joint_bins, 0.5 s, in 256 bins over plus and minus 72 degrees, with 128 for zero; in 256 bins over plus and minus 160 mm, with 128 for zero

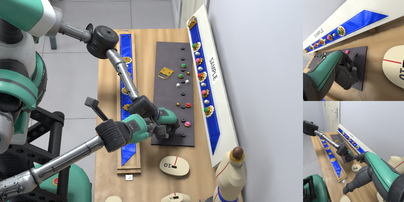R joints 74 97 -53 123 128 -61 -6, 391 -241 277, -21 37 -91, 80 60 6, 96, tips 15 -12 123, 21 106 124, 4 106 125, -13 107 122, -28 104 102. L joints 71 8 -83 82 25 -97 101, 537 -33 15, 0 0 -100, -86 -50 0, 2, tips 18 -33 106, 18 -58 109, 7 -43 69, -10 -40 62, -21 -40 56. Torso joints 207. Base. Camera 394 -1116 1305, 6 70 -71, 100 -6 2

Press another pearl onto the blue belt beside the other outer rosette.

128 128 128 128 128 128 128 255 128 128 128 128 128 128 128 128 128 128 128 128 128 128 128 132 146 130 163 134 117 125 0 128 128 128 128 128 128 128 128 125 128 127 124 127 128 126 128 128 128 128
